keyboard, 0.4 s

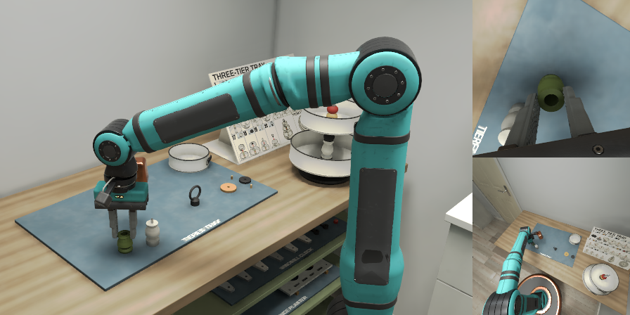R -228 684 1006, 0 100 0, -100 0 0, 30. Camera 1497, 2 43 90, 100 -4 0

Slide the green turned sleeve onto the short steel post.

> d15 r72 w13 q2 x29
